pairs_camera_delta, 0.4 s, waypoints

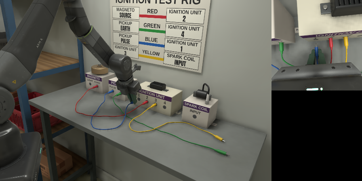R -12 50 1099, 23 74 64, 80 23 -56, 10. Camera 496, 2 -93 -37

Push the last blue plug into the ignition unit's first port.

position x=+5 y=-3 z=+5 grip=-9
